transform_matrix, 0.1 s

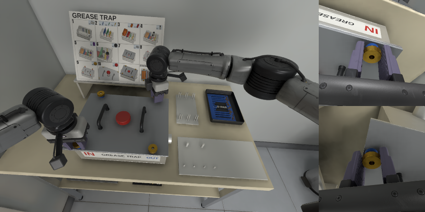R 562 135 178, 0 0 -100, -98 -20 0, 28. L 384 418 179, 0 0 -100, 8 100 0, 27. Base. Camera 128 222 615, 65 -15 -75, -17 -98 6
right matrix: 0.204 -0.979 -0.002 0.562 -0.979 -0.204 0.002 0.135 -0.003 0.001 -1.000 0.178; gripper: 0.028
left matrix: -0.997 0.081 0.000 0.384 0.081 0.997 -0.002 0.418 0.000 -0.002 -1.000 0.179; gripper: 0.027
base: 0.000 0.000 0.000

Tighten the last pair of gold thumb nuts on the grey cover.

right matrix: -0.108 -0.994 -0.001 0.563 -0.994 0.108 0.003 0.134 -0.003 0.001 -1.000 0.178; gripper: 0.000
left matrix: -0.926 0.377 -0.001 0.384 0.377 0.926 -0.001 0.418 0.000 -0.002 -1.000 0.179; gripper: 0.000
